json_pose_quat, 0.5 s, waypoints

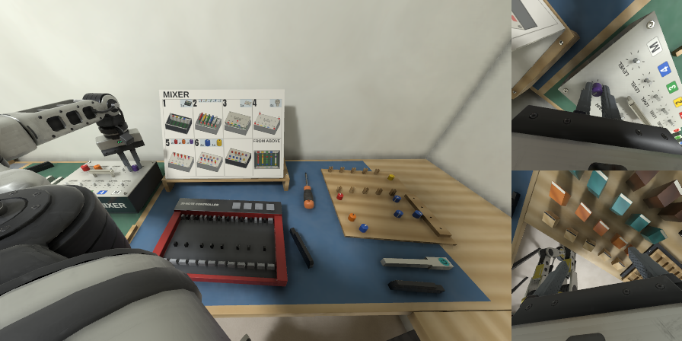R 293 -407 247, 0 0 -100, 0 -100 0, 110. L 204 694 105, 0 0 -100, -98 19 0, 18. Base. Head 40 37. Camera 106 56 455, 61 51 -61, 64 -77 0
{"right": {"position": [0.293, -0.407, 0.247], "rotation": [0.001, 1.000, 0.000, 0.000], "gripper": 0.110}, "left": {"position": [0.204, 0.694, 0.105], "rotation": [0.000, -0.635, 0.773, 0.001], "gripper": 0.018}, "base": [0.000, 0.000, 0.000], "head": [0.699, 0.650]}

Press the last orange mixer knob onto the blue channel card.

{"right": {"rotation": [0.000, 1.000, 0.000, 0.000]}, "left": {"position": [0.204, 0.693, 0.109], "rotation": [0.000, -0.634, 0.773, 0.001], "gripper": 0.029}}
